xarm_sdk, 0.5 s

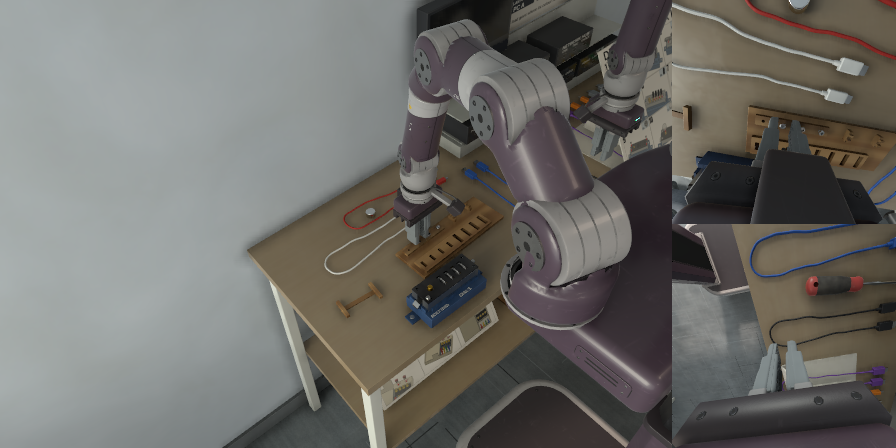R 298 -318 124, -1 1 -100, 100 0 -1, 12. L 438 81 38, 0 1 -100, 5 -100 -1, 17. Base. Camera -156 618 940, 60 -34 -73, -59 -80 -11
right.set_servo_cartesian([298.0, -317.9, 123.6, -179.6, -0.3, 90.2])
right.set_gripper_position(111)
left.set_servo_cartesian([438.4, 81.1, 38.2, -179.7, -0.1, 3.1])
left.set_gripper_position(158)
base.move(0.0, 0.0, 0.0)

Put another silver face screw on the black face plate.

right.set_servo_cartesian([298.2, -318.0, 123.4, -179.6, -0.3, 90.2])
left.set_servo_cartesian([439.7, 81.7, 34.8, -179.8, -0.3, 2.5])
